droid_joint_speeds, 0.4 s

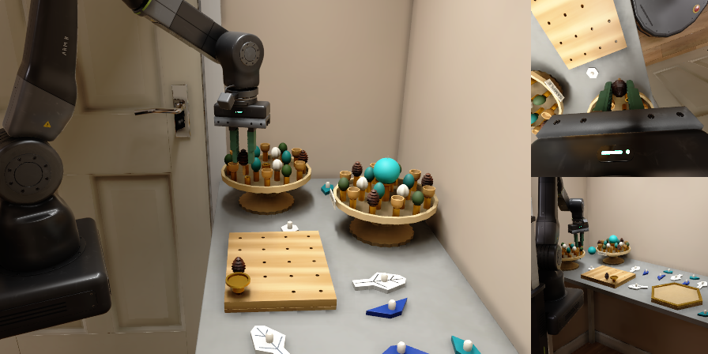R joints -12 27 97 0 56 -42, 488 24 190, 0 -1 -100, -81 59 0, 23. Torso joints 469. Base. Camera 149 -915 559, 35 85 -39, 92 -39 -1

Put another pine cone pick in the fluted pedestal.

[-0.30, 0.16, -0.31, 0.00, 0.15, 0.30, 0.82, 0.000, 0.000, 0.000, 0.000]
